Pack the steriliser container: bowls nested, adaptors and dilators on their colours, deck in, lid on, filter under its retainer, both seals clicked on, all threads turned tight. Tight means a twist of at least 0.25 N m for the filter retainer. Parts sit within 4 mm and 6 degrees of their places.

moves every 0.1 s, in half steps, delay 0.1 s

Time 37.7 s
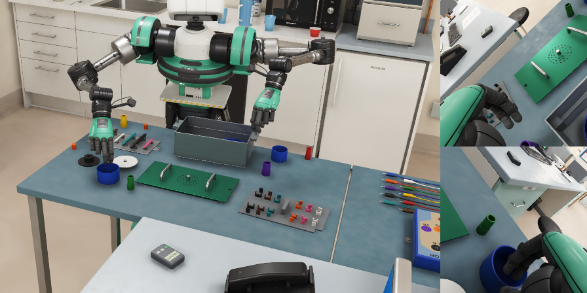C527 R422714632503599486519485403012t515533624i524560625m506560625r490540566l479539559e379680738 L547688656500600499545501589030t515476624i524430625m506431625r490460566l478461559e612643745

R500514500500500502500t500504500i500495500m500495500
Rt500505500i500495500m500495500
Rt500505500i500495500m500495500
Rt500505500i500495500m500495500
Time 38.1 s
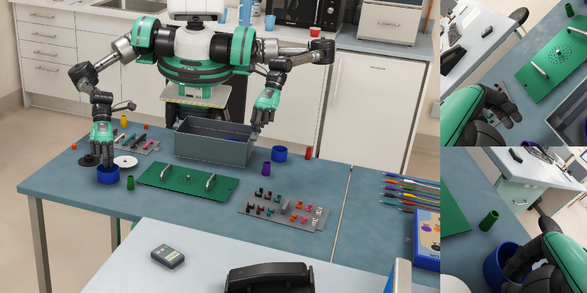C527 R422716631502599486519485403001t515538625i524554626m506554626r490540566l479539559e379681738 L547688656500600499545501589030t515476624i524430625m506431625r490460566l478461559e612643745

Rt500504499i499498499m500499499
Rt501510496i499496498m499497497r500501498l500500499
Rt502517493i498494497m499494496r500500497l500500497
R500496500i498492497m499492496r500500497
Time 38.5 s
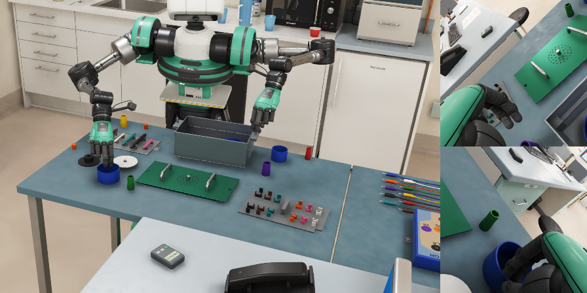C527 R422716632502599486519486403000t515540624i524553625m506554625r490540564l479539558e379681738 L547688656500600499545501589030t515476624i524430625m506431625r490460566l478461559e612643745

R500476500t501516494m500491496r500500497l501500497
R506456503500498500500i498491497r500500497
R530446515500492500500r500500497l501501498
R556446529500486500500r500500497l500500498
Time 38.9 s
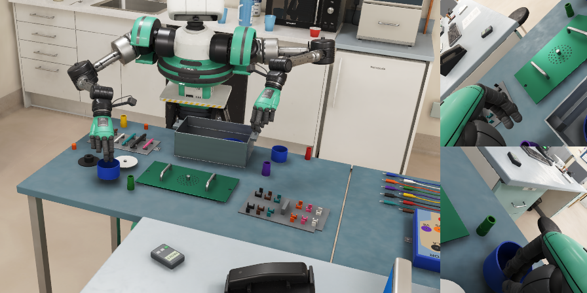C527 R424708633503599486522486403000t515540624i523553626m507553625r491540560l479539555e379679737 L547688656500600499545501589030t515476624i524430625m506431625r490460566l478461559e612643745

R575454538500480500500
R586462544500478500500r499501498l500500498
R592466547500476498500
R590468546502476498500
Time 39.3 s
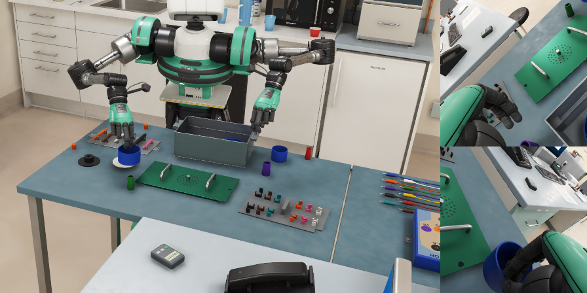C527 R442700642505599486536485408000t515540624i523553626m507553625r490540558l479540552e380678735 L547688656500600499545501589030t515476624i524430625m506431625r490460566l478461559e612643744

R590468546502476500500r500501499l500501499e515490480
R592466547500476500500e518488476
R590464546500476500500
R590468546500476498500r500501499l500501499
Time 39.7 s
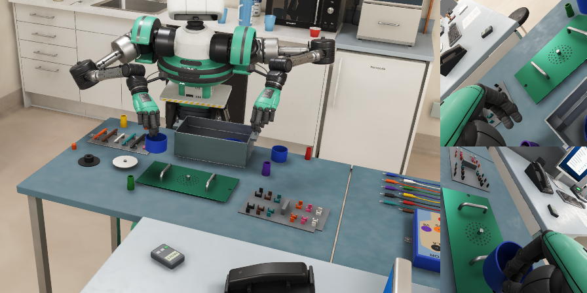C527 R461693652507599487552486416000t515540624i523553626m507553625r490541557l478541552e384676730 L547688656500600499545501589030t515476624i524430625m506431625r490460566l478461559e612643744

R590466546500476498500
R590468546500476500500
R590466546500476500500
R590468546500478500500
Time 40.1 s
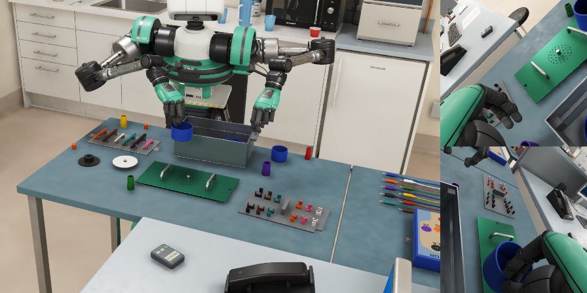C527 R481686662509599489566486426000t515540624i523553626m507553625r490542556l478542551e392675723 L547688656500600499545501589030t515476624i524430625m506431625r490460566l478461559e612643744

R590468546500478498500
R590468546502476498500
R590466546500476500500
R590468546500476500500e558478468
